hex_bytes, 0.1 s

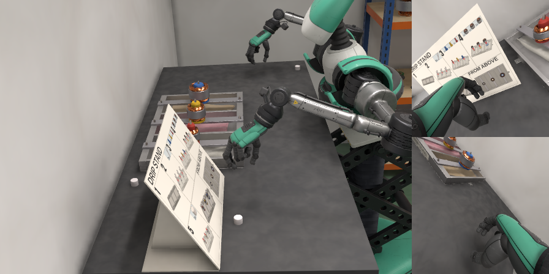R 190 759 2181, -2 100 2, -95 -1 -31, 42, tips 15 18 124, 23 76 126, 6 76 125, -10 40 66, -21 39 60. L 55 721 1213, -1 100 1, 99 1 16, 40, tips 15 -21 124, 24 -76 126, 6 -76 125, -10 -40 65, -21 -39 59. Base. Camera 845, -3 46 89, 100 7 0

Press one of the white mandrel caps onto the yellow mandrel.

8008008008008008008ED8008008008008008008008008008008008008008008007357B38687F37FE7B9931800800800800800800800800800800800800800800800800800800
